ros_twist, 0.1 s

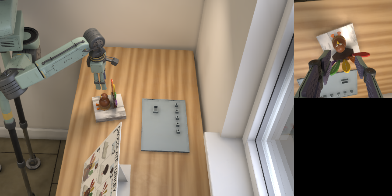R 557 -222 183, 12 9 -99, 27 95 12, 50. Base. Camera 467 -1567 1377, 16 70 -69, 98 -17 5

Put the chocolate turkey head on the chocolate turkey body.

twist: {linear: {x: -0.018, y: -0.001, z: 0.056}, angular: {x: 0.11, y: -0.56, z: 0.00}}
gripper: {position: 0.050}
cmd_vel: {linear: {x: 0.000, y: 0.000}, angular: {z: 0.00}}
